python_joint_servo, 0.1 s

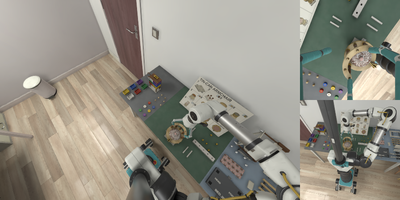R joints 140 22 -118 111 -54 70 72, 395 15 1004, -1 1 -100, -100 0 1, 110, tips 0 -61 199, 53 31 199, -54 31 199. Torso joints 269. Base. Camera 111 41 1773, 30 33 -89, 74 -68 0
arm.servo_j([2.436, 0.392, -2.067, 1.943, -0.937, 1.218, 1.259])
arm.gripper.move(0.110)
arm.move_thumb(0.000, -0.061, 0.199)
arm.move_index(0.053, 0.031, 0.199)
arm.move_middle(-0.054, 0.031, 0.199)
torso.move(0.269)
base.move(0.000, 0.000, 0.000)

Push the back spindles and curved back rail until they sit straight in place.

arm.servo_j([2.428, 0.378, -2.083, 1.952, -0.963, 1.196, 1.284])
arm.gripper.move(0.109)
arm.move_thumb(0.000, -0.062, 0.199)
arm.move_index(0.052, 0.030, 0.200)
arm.move_middle(-0.053, 0.031, 0.199)
